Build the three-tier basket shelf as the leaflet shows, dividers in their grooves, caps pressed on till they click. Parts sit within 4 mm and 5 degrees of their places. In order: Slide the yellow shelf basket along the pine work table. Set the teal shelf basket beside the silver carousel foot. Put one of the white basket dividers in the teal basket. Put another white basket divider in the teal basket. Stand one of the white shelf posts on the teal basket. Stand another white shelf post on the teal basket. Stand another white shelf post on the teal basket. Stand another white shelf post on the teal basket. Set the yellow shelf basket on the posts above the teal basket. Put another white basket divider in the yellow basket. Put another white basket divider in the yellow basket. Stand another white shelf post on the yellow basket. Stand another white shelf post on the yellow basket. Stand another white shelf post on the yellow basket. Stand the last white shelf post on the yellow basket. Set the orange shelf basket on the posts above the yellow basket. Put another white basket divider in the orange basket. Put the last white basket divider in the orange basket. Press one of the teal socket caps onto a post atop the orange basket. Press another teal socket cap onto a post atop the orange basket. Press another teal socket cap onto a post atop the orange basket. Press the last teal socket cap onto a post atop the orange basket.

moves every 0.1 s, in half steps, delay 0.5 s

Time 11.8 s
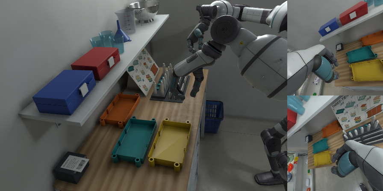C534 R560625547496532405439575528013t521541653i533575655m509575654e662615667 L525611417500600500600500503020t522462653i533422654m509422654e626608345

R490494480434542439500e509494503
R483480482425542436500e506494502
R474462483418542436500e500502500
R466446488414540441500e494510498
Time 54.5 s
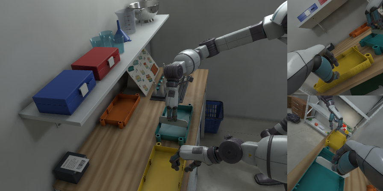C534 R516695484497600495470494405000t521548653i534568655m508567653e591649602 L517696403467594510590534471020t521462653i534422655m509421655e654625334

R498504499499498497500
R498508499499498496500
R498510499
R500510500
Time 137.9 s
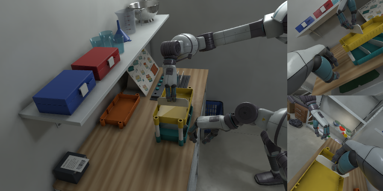C534 R516662484499600496473496404000t521549653i534568654m510567655e585638599 L540681426473596508592528473020t521462653i533422654m509421655e660625332

R499512502t502518494
R500514500
hold
R500504500
R500500500
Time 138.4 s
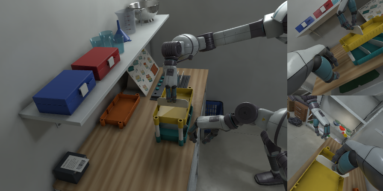C534 R516663484497600497473496404000t521549653i534568654m510567655e586639600 L540681426473596508592528473020t521462653i533422654m509421655e660625332

hold
hold
R500510500
R500518500
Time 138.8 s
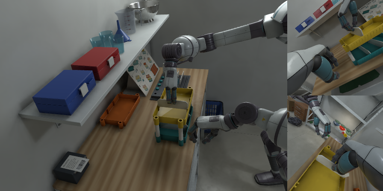C534 R516665484497600497473496404000t521548653i534568654m510567655e586640600 L540681426473596508592528473020t521462653i533422654m509421655e660625332

R500526500
R500526500
R500526500
R500522500
R500512500
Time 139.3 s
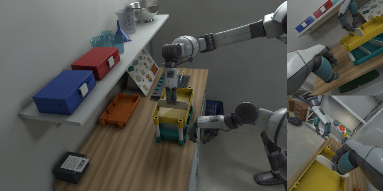C534 R516667484497600497473496404000t521548653i534568654m510567655e586640600 L540681426473596508592528473020t521462653i533422654m509421655e660625332

hold
hold
Rt502514496i499494498m499491496
R500500500t500505499i500498500m499497499e497492501
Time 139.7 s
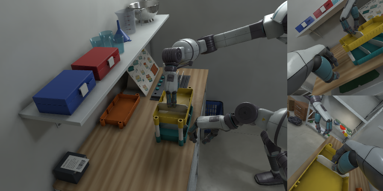C534 R516672484497600497473496404000t521548653i534568654m510567655e587643600 L540681426473596508592528473020t521462653i533422654m509421655e660625332

Rt500499500i500501500m500501500
hold
R500500500t500499499i500501499m500501499
R500496500i500501500
R500486500t500498500i500503500m500503500
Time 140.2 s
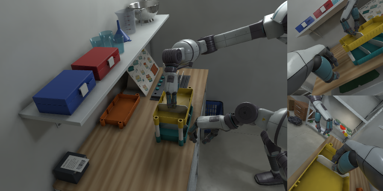C534 R516672484497600497473496404000t522548654i534568655m510567655e587643600 L540681426473596508592528473020t521462653i533422654m509421655e660625332

R500474500t500494500i500506500m500508500
R500462506500502500500m500506500
R501458515501506498500t500497500i500503500
R504464533501516498500
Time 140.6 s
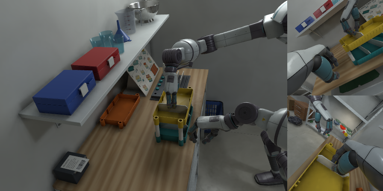C534 R516672484497600497473496404003t521546653i534570654m510569655e587642600 L540681426473596508592528473020t521462653i533422654m509421655e660625332

R506478551498524499500
R508488570498532499500
R508494581498536499500e540494573
R509498585498538499500e544492574
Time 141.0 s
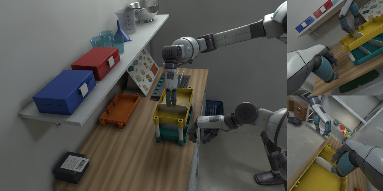C534 R516666485497600497471496404014t521541653i534575654m510575655e587639601 L540681426473596508592528473020t521462653i533422654m509421655e660625332

R509500585500540500500e547492571
R507500585500540500500e548494565
R507500585501540498500e547492560
R509506585499538497500e548494559
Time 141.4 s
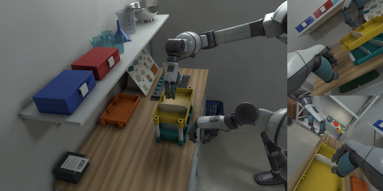C534 R517662498497600497452496412014t521541653i534575654m510575655e593638613 L540681426473596508592528473020t521462653i533422654m509421655e660625332

R509502585499538497500
R507506585501540498500
R508508583501540498500
R506514580501540498500
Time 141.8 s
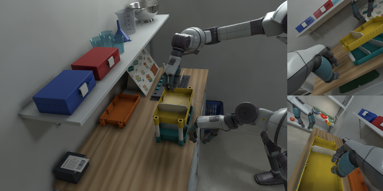C534 R519663515497600497430496429014t521541653i534575654m510575655e602637626 L540681426473596508592528473020t521462653i533422654m509421655e660625332

R507520578501540498500
R505526578503540499500
R504530575503538499500e540496533
R504538573501538498500e537498528
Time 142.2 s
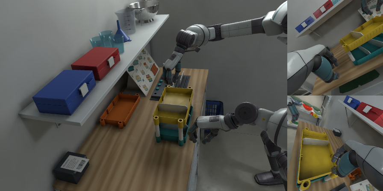C534 R521664532497600497413496451014t521541653i534575654m510575655e612636637 L540681426473596508592528473020t521462653i533422654m509421655e660625332

R503546571501540498500e535502522
R502556568503540499500
R501558566503540499500
R501560566503538499500
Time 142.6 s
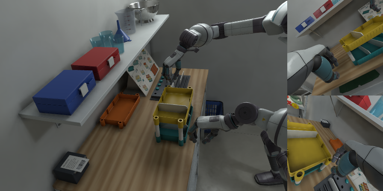C534 R522668548498600498403497476014t521541653i534575654m510575655e621636644 L540681426473596508592528473020t521462653i533422654m509421655e660625332

R501558564503538499500
R500556555503534499500
R501554547501530498500
R500546532501520498500e506508502
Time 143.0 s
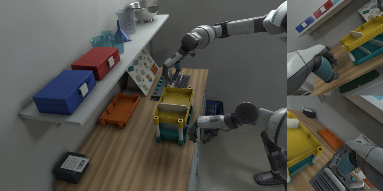C534 R523679562498600499400499504014t521541653i534575654m510575655e628637647 L540681426473596508592528473020t521462653i533422654m509421655e660625332

R500534517503510499500
R501518504
hold
hold
